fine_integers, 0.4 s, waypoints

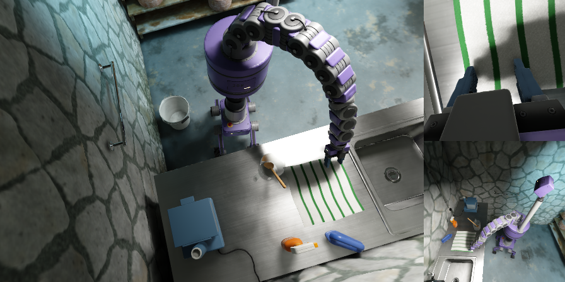R 587 427 24, 48 8 -87, 17 -99 1, 60. Base. Camera 815 -121 1212, -33 -5 -94, 8 99 -8
58712,42688,2447,-29940,-2611,-7862,5957,0,0,0

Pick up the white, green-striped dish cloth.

58748,42690,2257,-29941,-2615,-7867,5957,-6,-22,-2
